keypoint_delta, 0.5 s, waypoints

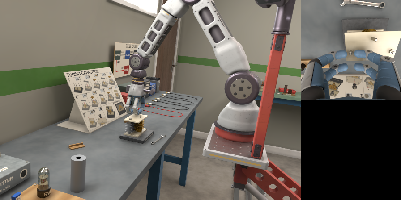R -42 350 1208, 0 100 0, -33 0 -94, 15, tips 18 -16 130, 18 16 131, -18 15 131, -18 -15 130. Base. Camera 442, 2 22 97, 100 -9 0

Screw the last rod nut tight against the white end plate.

R503500483472500488524500513t500502500i500493500m500491500r500509500 B500500500
